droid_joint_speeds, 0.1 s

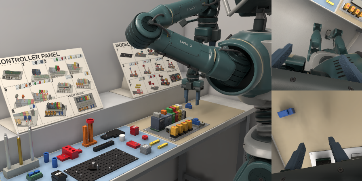R joints 91 67 -113 108 -97 69 -41, 407 -332 873, 0 0 -100, -99 11 0, 54. L joints 118 43 -56 140 -35 103 -70, 165 154 1195, 0 0 -100, 0 -100 0, 110. Torso joints 423. Base. Camera -240 1248 1416, 52 -81 -28, -84 -54 0

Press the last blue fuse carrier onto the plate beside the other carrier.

[-0.08, -0.04, 0.06, -0.91, 0.39, -0.06, -1.00, 0.51, 0.00, -0.01, 0.00, -0.01, 0.00, 0.00, 0.00, 0.00, -0.001, 0.000, 0.000, 0.00]
